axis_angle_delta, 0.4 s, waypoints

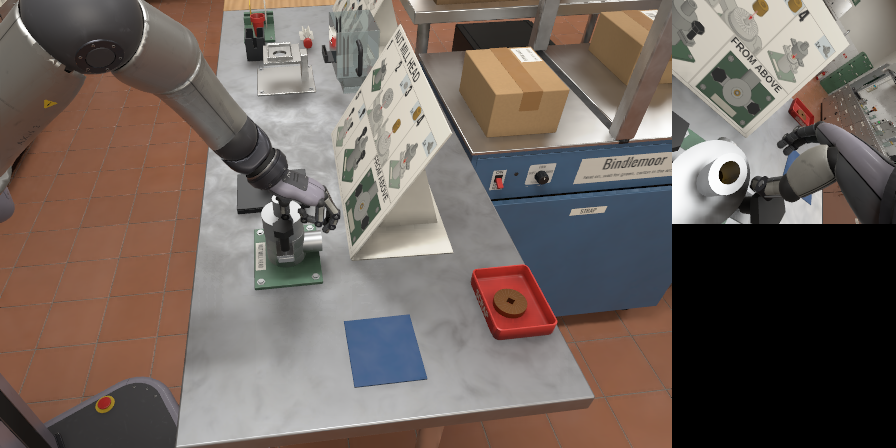R 492 -225 925, 0 0 -100, 78 -62 0, 48, tips 21 8 105, 20 68 105, 5 69 105, -8 34 55. Base. Camera 170 -750 1491, 43 60 -68, 81 -59 -1

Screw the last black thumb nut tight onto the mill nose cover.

position: -1.8 -1.9 0.0; rotation: -0.89 -0.35 0.29 0.1; gripper: 4.1; thumb: -1.0 0.6 0.0; index: 0.0 0.0 0.0; middle: 0.0 0.0 0.0; ring: 0.0 0.0 -0.1
base: 0.0 0.0 0.0
